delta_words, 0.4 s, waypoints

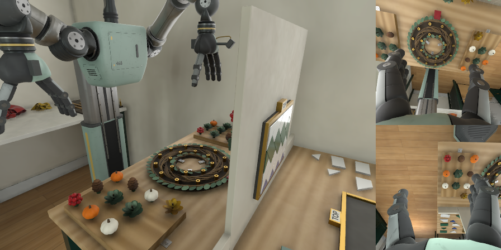R -359 153 473, 0 100 1, 51 -1 86, 126, tips 0 -75 145, 23 74 147, 0 74 147, -23 74 147. L 60 101 748, 0 100 1, -51 0 -86, 126, tips 0 76 145, 23 -74 147, 0 -74 147, -23 -74 147. Base. Camera 470, 0 34 94, 100 0 0

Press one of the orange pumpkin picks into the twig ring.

R up 2 away 3 tipaway 0 L up 1 away 3 tipaway 0 B517473493
